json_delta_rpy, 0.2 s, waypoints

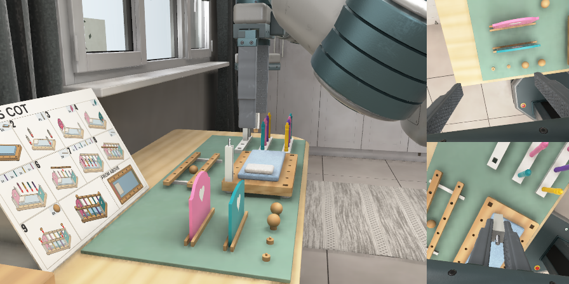R 514 -186 181, 0 -1 -100, -94 -35 0, 17. L 438 353 264, 0 0 -100, 0 -100 0, 128. Base. Camera 343 985 374, 25 -94 -24, -97 -25 0

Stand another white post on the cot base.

{"right": {"position": {"x": -28.2, "y": 65.3, "z": 4.7}, "rotation": {"roll": 0.1, "pitch": 0.1, "yaw": -27.5}, "grip": 0.00}, "left": {"position": {"x": 0.0, "y": 0.2, "z": -0.1}, "rotation": {"roll": 0.0, "pitch": -0.1, "yaw": 0.0}}, "base": {"forward": 0.0, "left": 0.1, "turn_left": 0.0}}
